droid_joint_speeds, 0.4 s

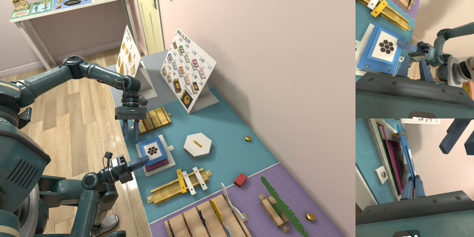R joints 4 14 -61 112 106 64 -20, 427 -25 51, 100 0 0, 0 12 99, 5. L joints 76 43 -82 99 -54 68 -34, 403 46 122, -34 -70 -63, -89 1 46, 26. Torso joints 357. Base. Camera 434 -433 711, 22 62 -75, 91 -40 -7

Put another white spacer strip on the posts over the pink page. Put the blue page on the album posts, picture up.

[-0.01, 0.00, 0.00, -0.05, -0.03, -0.01, 0.06, 0.95, 0.00, 0.00, 0.00, 0.00, 0.00, 0.00, 0.00, 0.76, 0.000, 0.000, 0.000, 0.000]
